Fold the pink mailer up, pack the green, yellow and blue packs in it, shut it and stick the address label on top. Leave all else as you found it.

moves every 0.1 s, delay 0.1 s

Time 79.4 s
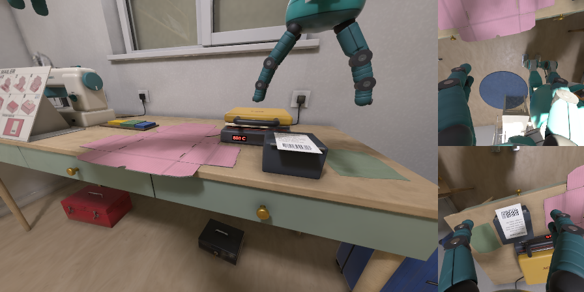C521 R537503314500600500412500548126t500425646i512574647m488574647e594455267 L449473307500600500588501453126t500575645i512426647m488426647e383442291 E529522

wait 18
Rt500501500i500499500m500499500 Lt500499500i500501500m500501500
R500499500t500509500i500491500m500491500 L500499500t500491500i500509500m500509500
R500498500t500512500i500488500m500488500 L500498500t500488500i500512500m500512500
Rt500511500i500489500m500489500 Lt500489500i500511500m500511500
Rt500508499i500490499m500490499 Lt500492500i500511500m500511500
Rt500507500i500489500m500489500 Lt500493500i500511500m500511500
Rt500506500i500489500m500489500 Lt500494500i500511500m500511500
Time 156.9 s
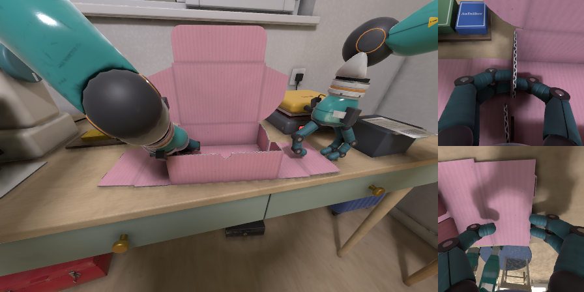C531 R561553326490599497599510508052t500468630i512535633m488538633e617472279 L476556329497572570600499505000t500509628i512494630m488494631e426459297 E500531

R485483500i500492497m500484495
R483483500i500496498m500483495
R480484500i500501499m500481494
R478486500i500503500m500479493
R482493501m500478493
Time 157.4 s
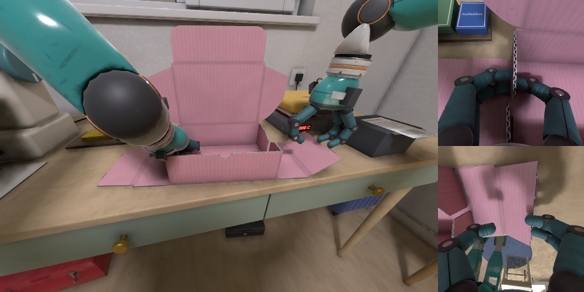C531 R555544326490599497599510508048t500468629i512529630m488537630e615468280 L476556329497572570600499505000t500509628i512494630m488494631e426459297 E500531

Rm500479494
Rm500491499
R500501501m500507504
Rm500512505
hold
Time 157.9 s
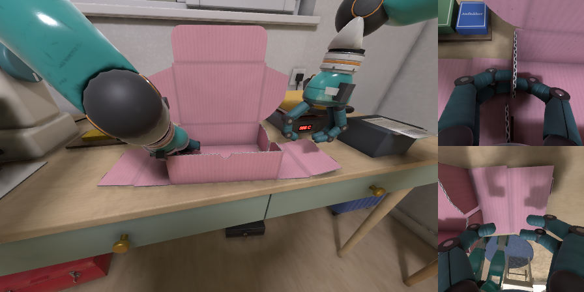C531 R553544326489599497599511508043t500468630i512531630m488525629e615469281 L476556329497572570600499505000t500509628i512494630m488494631e426459297 E500531

R500500501
hold
hold
Rm500501500
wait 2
R514512501
R527524502e510504490
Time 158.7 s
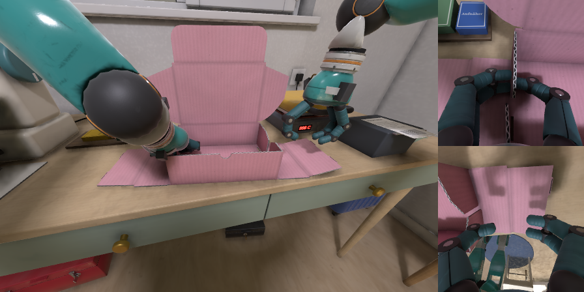C531 R553544326489599498599512508046t500468629i512531630m488531630e616469280 L476556329497572570600499505000t500509628i512494630m488494631e426459297 E500531

R530528502
R524524502
R515519501
R506513501
R501510501
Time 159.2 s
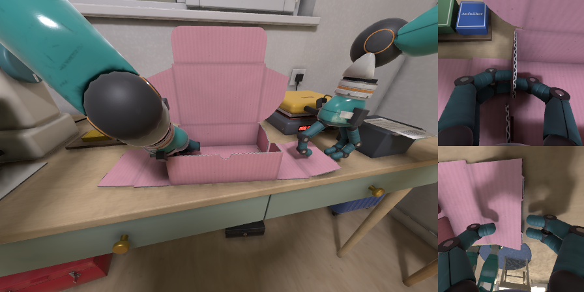C531 R565556327488599497599512508046t500468629i512531630m488531630e619473277 L476556329497572570600499505000t500509628i512494630m488494631e426460297 E500531

R499509501
R499506501
hold
R500504500
Ri500501501
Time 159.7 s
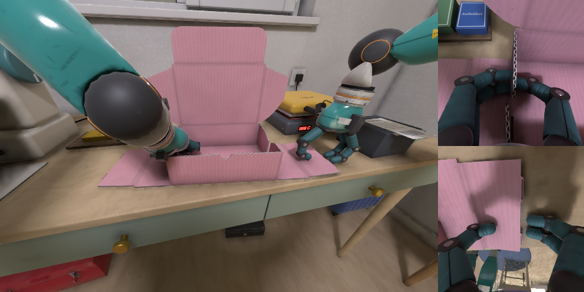C531 R565558327489599498599511508045t500468629i512530630m488531630e619474277 L476556329497572570600499505000t500509628i512494630m488494631e426460297 E500531

R499504500m500501501
R498504499i500501502
R496503498
R494503497499501500500m500501502
R494504497i500501502
R494504497t500500501
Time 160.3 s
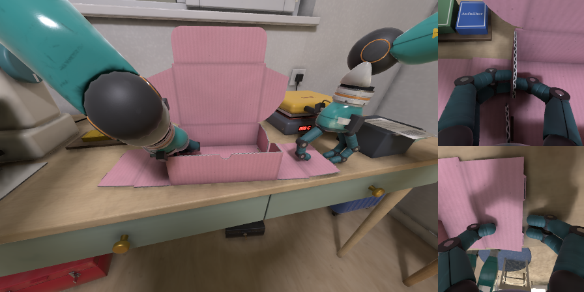C531 R564558326490599498599511507046t500468629i512531630m488532630e618474277 L476556329497572570600499505000t500509628i512494630m488494631e426460297 E500531

R493504498i500500502
R493504499
R492504499m500498501
R491505499
R492504499t500499500
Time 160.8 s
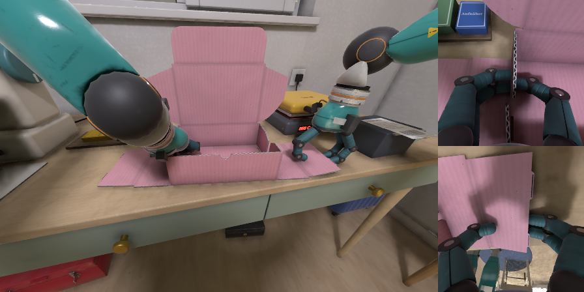C531 R561558326490599498599510507047t500468630i512532631m488533631e617474278 L476556329497572570600499505000t500509628i512494630m488494631e426460297 E500531

R495501499i500499501m500498500
R497497499m500498500
R498492500
R498489502m500500499
R497487502i500500499
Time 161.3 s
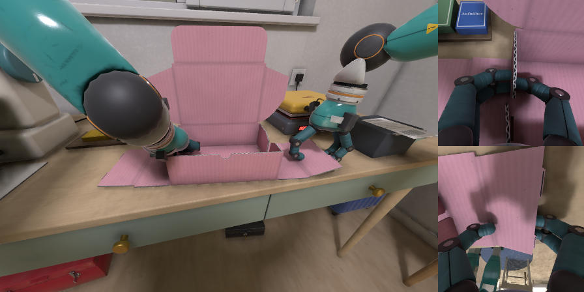C531 R560555325489599498599511507046t500468630i512531632m488530631e617473278 L476556329497572570600499505000t500509628i512494630m488494631e426459297 E500531

R495486501
R492485501
R489484501
R487485500
R486487500
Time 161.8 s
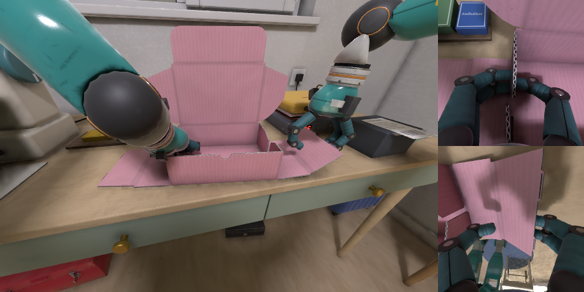C531 R556547325489599498599511507047t500468630i512531631m488532631e616469280 L476556329497572570600499505000t500509628i512494630m488494631e426460297 E500531

R490493500
R496498501
hold
hold
R511503503501500502500i500499500m500498500
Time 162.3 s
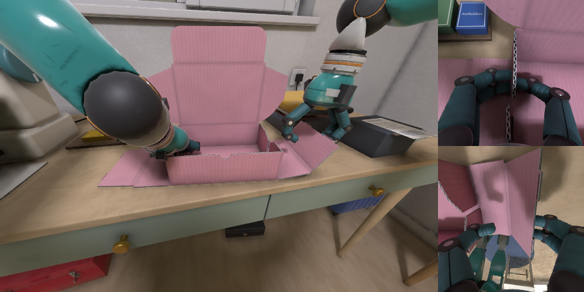C531 R553544325489599497599511507047t500468630i512532631m488532631e615469281 L476556329497572570600499505000t500509628i512494630m488494631e426460297 E500531

R521506504501500503500
R524511503501500504500
R519515503500500505500
R514519502500500505500
R508520501500500504500e504506495
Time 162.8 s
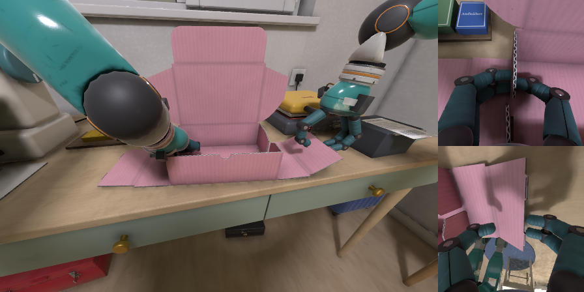C531 R562550326481598499598519507046t500467630i512531631m488531631e621471274 L476556329497572570600499505000t500509628i512494630m488494631e426460297 E500531

R504520500m500501500
R500517501500500501500
R494512500
R490504500
R487501500
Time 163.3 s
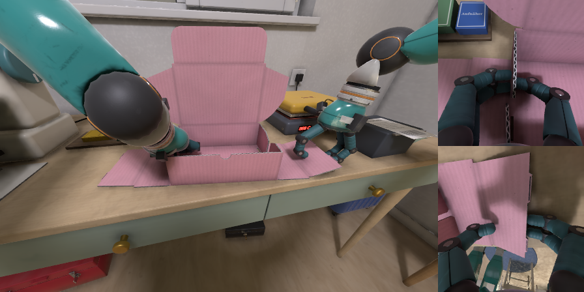C531 R561557326479598499597521507046t500468630i512531631m488531631e620474275 L476556329497572570600499505000t500509628i512494630m488494631e426460297 E500531

R486501500
R484500500501501500500
R483498500503501501500
R483496500506501501500m500499500
R483494500507501502500
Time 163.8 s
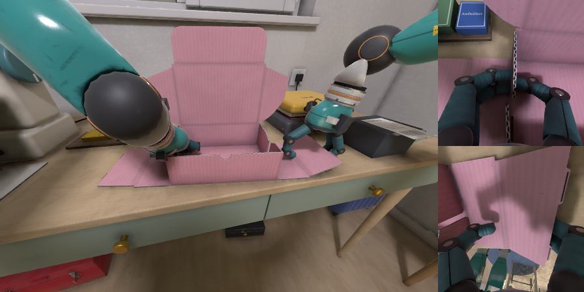C531 R552556325478598504597522507047t500468630i512531631m488532631e618475277 L476556329497572570600499505000t500509628i512494630m488494631e426460297 E500531

R483492500508501503500
R484492499508500503500
R488495499505500503500
R492499500i500495498m500495499
Ri500494498
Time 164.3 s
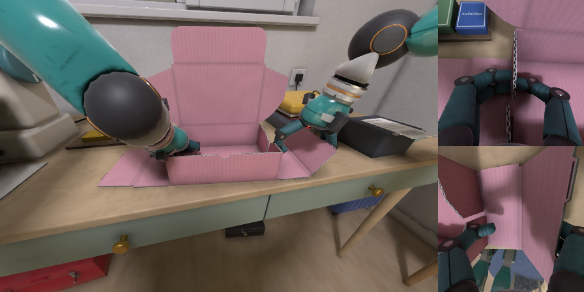C531 R547553325475596514597524508050t500468630i512535632m488534631e619474276 L476556329497572570600499505000t500509628i512494630m488494631e426460297 E500531

Ri500493498m500494499
R495499501i500493498m500494499
R490491501503500503500i500492498m500493499
R485481501506500505500
R482477502507500506500i500493499
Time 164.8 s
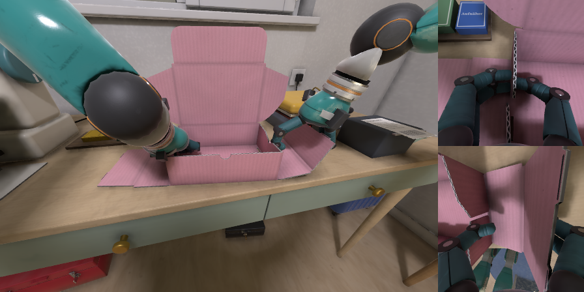C531 R545548325472594518596527509047t500467630i512532630m488531630e620473275 L476556329497572570600499505000t500509628i512494630m488494631e426460297 E500531

R479476502506500506500e500492501
R479478503504500506500m500497500e498492503
R480478503503500505500
R479479504502500506500i500499501m500500501
R478482503501499507500i500500501
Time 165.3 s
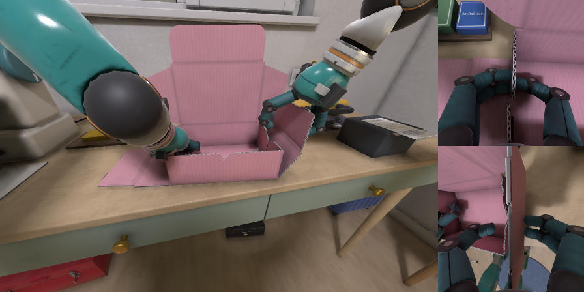C531 R534536326462589525592536511043t500467630i512527629m488528631e620469276 L476556329498572570600499505000t500509628i512494630m488494631e426460297 E500531

R476485503500499509500i500503501
R475487503500499510500i500504500m500500499
R474492501500499511500i500504500
R473497500500498512500m500500499
R475507499499498511500
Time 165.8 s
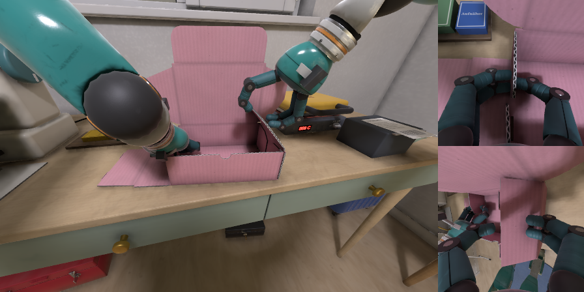C531 R520529326445580524584553514046t500467630i512531630m488531630e617472278 L476556329497572570600499505000t500509628i512494630m488494631e426460297 E500531

R482515499499499508500
R499513500500500503500m500500501
R515508502500500498500m500501501
R524507502500501496500e510491492
R526509502500501496500m500505502
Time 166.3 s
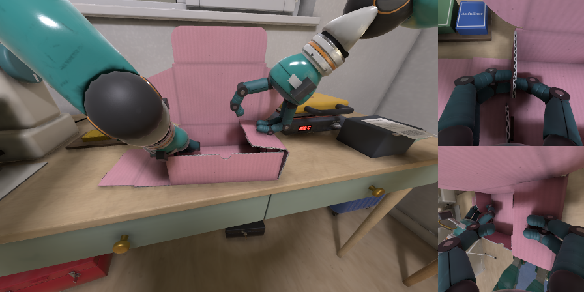C531 R521532327443578524582556514044t500467630i512531630m488527629e618474277 L476556329497572570600499505000t500509628i512494630m488494631e426460297 E500531

R525512502m500506502
R523516502499500500500
R521518502499500503500m500506502
R519519502500500505500
R513517501m500508504
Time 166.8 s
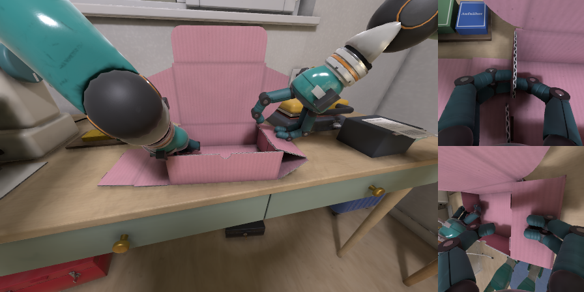C531 R531538328441577524581557514044t500467630i512531630m488526627e624475271 L476556329497572570600499505000t500509628i512494630m488494631e426459297 E500531

R505512500499500501500m500510505
Rm500510506
hold
R500503500m500508505
R503490499500501497500
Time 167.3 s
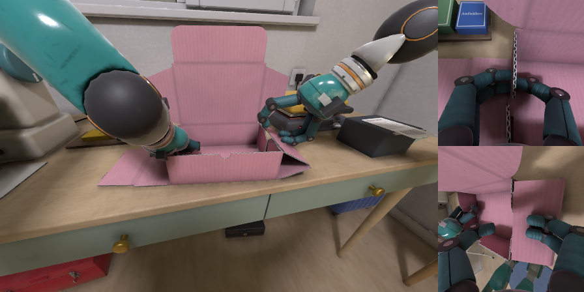C531 R533539328440577524580558514046t500467630i512531630m488531630e625475270 L476556329497572569600499505000t500509628i512494630m488494631e426459297 E500531

R509476500500502492500m500508505
R517470502500502488500m500504502
R524473502500502486500m500501501
R530481502500502489500m500497499
R535488503500501494500m500494497
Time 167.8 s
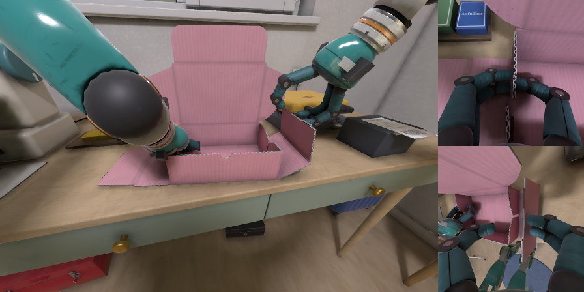C531 R543526328457586526590541512049t500467630i512531630m488537634e627464268 L476556329498572569600499505000t500509628i512494630m488494631e426459297 E500531

R538497503m500494497
R537505503499500501500
R528518502499500504500m500498499e509500485
R518530502500499505500e506507490
R508538501500499508500e502516497
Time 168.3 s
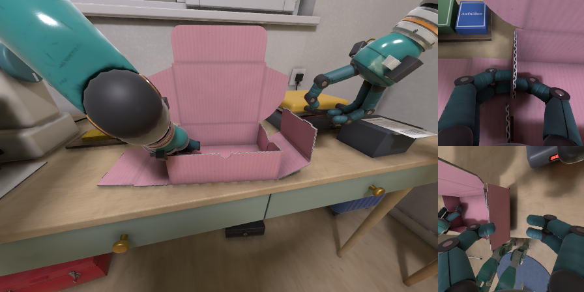C531 R559532328455585525589544512047t500467630i512531630m488531631e633463259 L476556329498572569600499505000t500509628i512494630m488494631e426459297 E500531

R499537500500498511500e500522500
R490533499499498512500
R483523500500498513500
R479514499500499513500
R478507499500499512500
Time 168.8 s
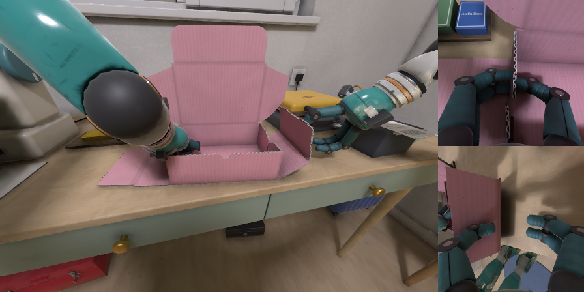C531 R553546328436573523577563514047t500467630i512531630m488531631e632475259 L476556329497572570600499505000t500509628i512494630m488494631e426459297 E500531

R477501499500499510500t500501500
R476498499500499509500
R476496499500499508500
R477495499500499506500
R477494500500499502500
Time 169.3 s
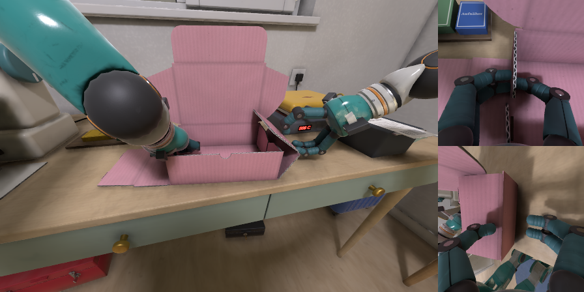C531 R541543327425562522565574515046t500468629i512531630m488531631e630482261 L476556329497572570600499505000t500509628i512494630m488494631e426459297 E500531

R476492500500500497500
R477493500499501490500
R479495500499502485500
R483497501500502482500t500499501e481471528
R487500501500502482500e480478525
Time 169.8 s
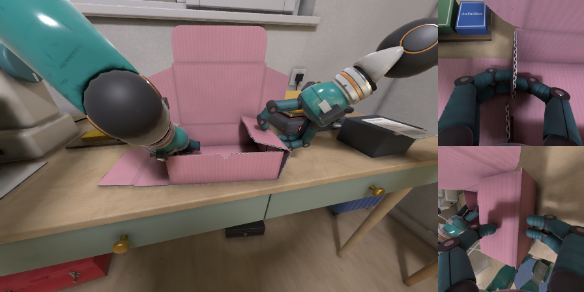C531 R529541326438575523578561514046t500468629i512531630m488531631e623471273 L476556329497572569600499505000t500509628i512494630m488494631e426459297 E500531

R491502502501503481500
R494504502501504481500t500499500
R496506502500503482500
R498506503500503483500
R499504503500502489500
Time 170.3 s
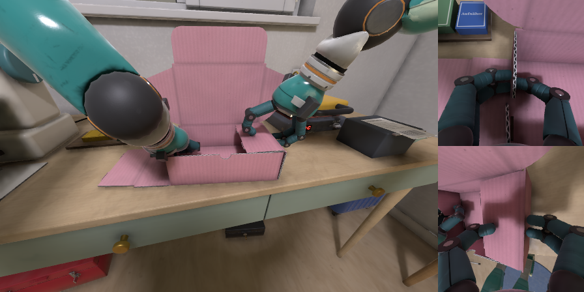C531 R527543327467591527594531510047t500467630i512531630m488531631e611467283 L476556329497572569600499505000t500509628i512494630m488494631e426460297 E500531

hold
R500502501500500499500
hold
Rt500501500
R500502501500500499500t500504500i500496500m500496500
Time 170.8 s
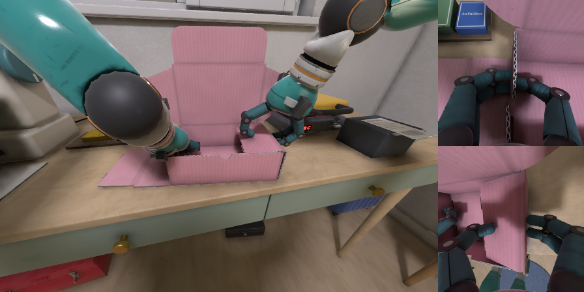C531 R527543327471592527596528510047t500467629i512531630m488531631e610467285 L476556329497572569600499505000t500509628i512494630m488494631e426460297 E500531

R500504503504501496500i500495500m500495500 L499505502500500501500
R501507505508502493500m500499500 L500501502498500500500
R501510506510503491500t500501500i500500501 L501500502
R500512505511503490500t500504499i500499500m500497499
R501512504512503490500m500497499
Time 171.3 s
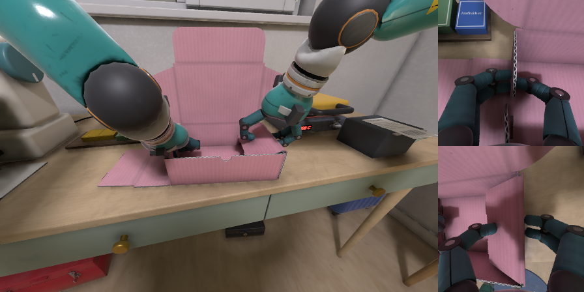C531 R528547329484590541599514509041t500471629i512528631m488529631e606470287 L476555329498574568600499505000t500509628i512494631m488494631e426458297 E500531

R502511504512503492500i500498499
R502510504512503494500i500497499m500498500e489512505
R502509504512502495500t500502500m500498500e492512504
R503508504511501497500e496512501
R503507504509501500500t500502500m500498500
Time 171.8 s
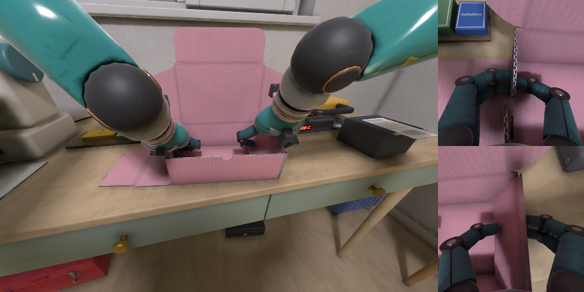C531 R529550332494580560600502507035t500473628i512525630m488526630e601476290 L476555329498573568600499505000t500509628i512495631m488494631e426458297 E500531

R504504504507500500500t500502500i500499500
R504503503505500500500t500503500m500498500
R503502502503500500500i500498500
R503502501
Rt500503500i500498500m500499500
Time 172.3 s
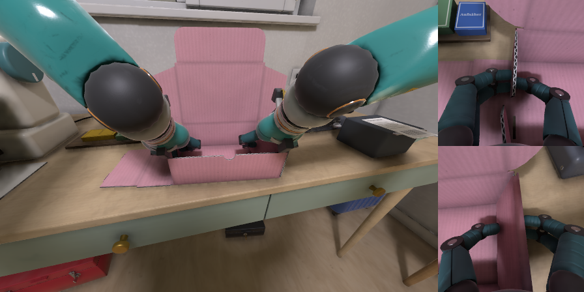C531 R530551333494574567600502507032t500475629i512523630m488524630e602479288 L477555329498573568600499504000t500509628i512495631m488494631e426458297 E500531

R501501501i500498500m500498500
Rt500504499i500498500
Rt500505498i500498499m500497499
Rt500505498i500497499m500497499 L500500500500500500500
R500500500t500506498m500497499 Lt500485490i500514490m500513491
